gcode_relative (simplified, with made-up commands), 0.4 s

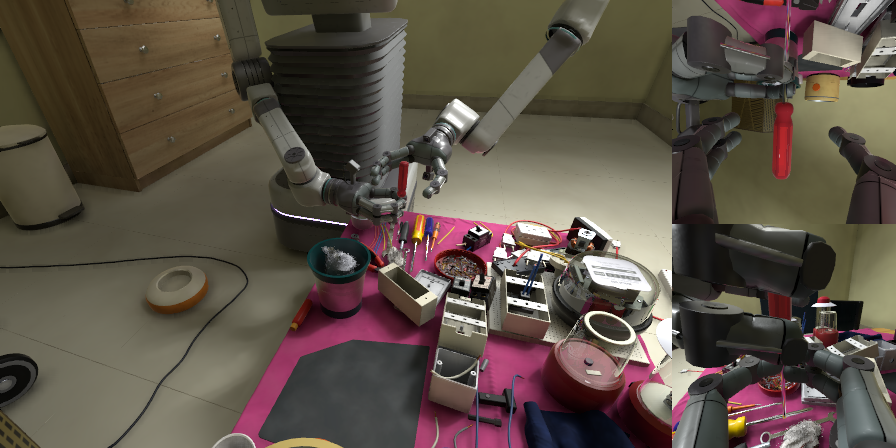R 472 276 394, 17 98 0, 98 -17 0, 0, tips 0 -10 128, 12 7 130, -12 6 130. L 479 265 453, 90 -35 -26, 36 93 -1, 98, tips 0 59 145, 12 -56 147, -12 -56 146. Camera 1080 348 750, -79 -29 -55, -32 95 -4

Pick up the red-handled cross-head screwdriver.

T2 G91 G1 X-0.7 Y0.2 Z1.4 A4.3 B14.4 C-0.4 S69.8
T2 M100 (thumb) 0.0 -9.3 0.2
T2 M100 (index) 0.0 15.1 0.0
T2 M100 (middle) 0.0 15.0 0.0
